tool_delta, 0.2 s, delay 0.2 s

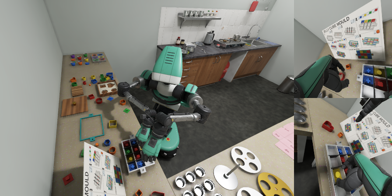R 34 801 480, -2 100 1, -40 0 -92, 20, tips 15 22 124, 15 70 125, 7 43 72, -10 40 64, -21 39 57. L 46 662 331, 0 100 0, 50 0 87, 16, tips 15 -25 124, 15 -68 126, 6 -43 74, -10 -40 66, -21 -39 59. Base. Camera 854, 4 64 77, 100 -7 0

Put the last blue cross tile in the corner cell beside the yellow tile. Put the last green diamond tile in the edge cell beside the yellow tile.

R448467487500500492494t500505500i500496500m500500503r500500502l500500503 L543537513500500509499t500500500i500501500m500500500r500500500l500500500 B500500500
